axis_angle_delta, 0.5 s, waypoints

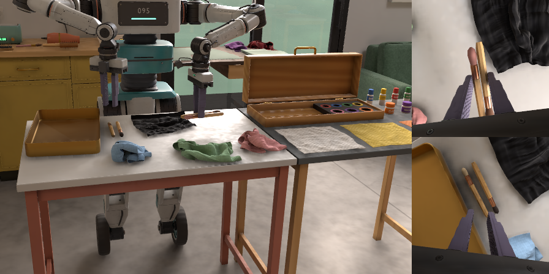R 404 -166 122, 0 1 -100, 56 83 0, 27. L 433 165 71, 0 0 -100, -99 -17 1, 30. Base. Camera 2111 -300 618, -90 27 -35, 27 96 3

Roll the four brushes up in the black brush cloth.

right position: 0.0 0.0 -0.1; rotation: -0.92 0.33 -0.22 0.1
left position: 2.6 7.5 -2.0; rotation: 0.07 -0.05 -1.00 6.8; gripper: 2.6
base: 0.0 0.0 0.0
